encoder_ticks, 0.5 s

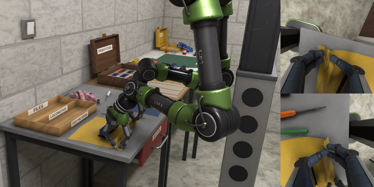R joints -38 -16 120 -22 -77 -141, 343 -53 849, -10 0 -99, -99 2 10, 0, tips 0 -5 142, 12 7 144, -12 6 144. L joints -27 -26 120 -25 -64 -138, 337 134 815, -1 0 -100, 99 16 -1, 14, tips 0 15 143, 12 -17 145, -12 -16 144. Torso joints 663. Base. Camera -102 1063 1381, 34 -88 -33, -93 -37 5
1613,1866,3409,1802,1172,448,0,0,-5,142,12,7,144,-12,6,144,1736,1753,3415,1762,1325,477,14,0,15,143,12,-17,145,-12,-16,144,663,0,0,2048

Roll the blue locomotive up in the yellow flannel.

1614,1866,3409,1802,1172,447,0,0,0,139,12,1,142,-12,1,142,1740,1757,3404,1762,1333,476,3,0,10,143,12,-11,145,-12,-11,145,663,0,0,2048
